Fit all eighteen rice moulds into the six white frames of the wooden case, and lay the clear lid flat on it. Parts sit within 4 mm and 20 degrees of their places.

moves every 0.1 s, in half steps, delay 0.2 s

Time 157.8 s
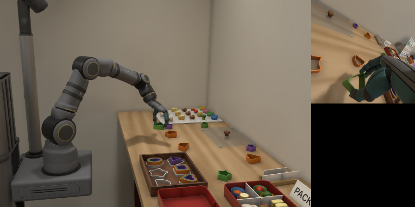C514 R508614612500600501576500435040t513512604i518565605m503564605e433544573

R517500422500542500500
R517500422500542500500
R517500422500542500500
R517500424500542500500
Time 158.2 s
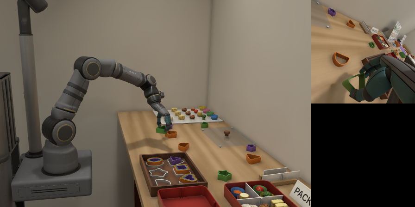C514 R511614598500600500556500417040t513512604i518565605m503564605e435544572

R517498422500544500500
R517498424500544500500
R517500422498542500500
R517500422498542500500
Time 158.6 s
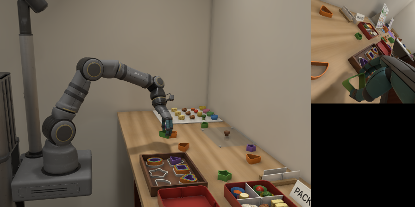C514 R514614583500600500531500405040t513512604i518565605m503564605e438545570

R517500422500542500500
R519500422500542500500
R517500424500542500500e532516482
R517504424500542500500
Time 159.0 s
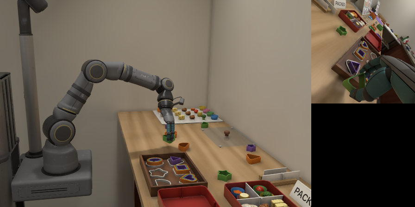C514 R517614569500600500504500400040t513512604i518565605m503564605e442546569

R517510424500542500500
R515522434500536500500
R511532448500528500500
R506536468500518500500
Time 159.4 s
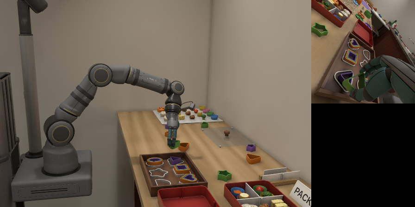C514 R520615555500600500477500403040t513512604i518565605m503564605e448550566

R504530484
R502518494
hold
hold
